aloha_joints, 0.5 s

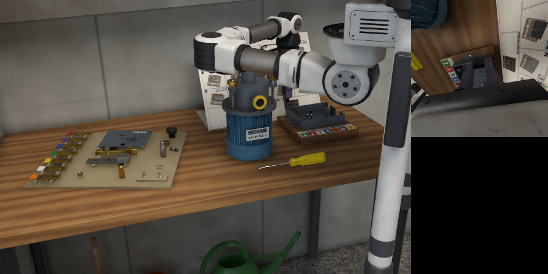R joints -2 93 88 110 87 91 29, 524 -378 130, 1 0 -100, 68 -74 1, 25. Torso joints 665. Base. Camera 10 1050 663, 46 -79 -41, -88 -48 -5
[-0.029, 1.625, 1.535, 1.915, 1.517, 1.586, 0.512, 0.23, 0.665, 0.000, 0.000, 0.000]

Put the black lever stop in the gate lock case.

[-0.025, 1.572, 1.586, 2.054, 1.575, 1.556, 0.351, 0.00, 0.667, 0.000, 0.000, 0.000]
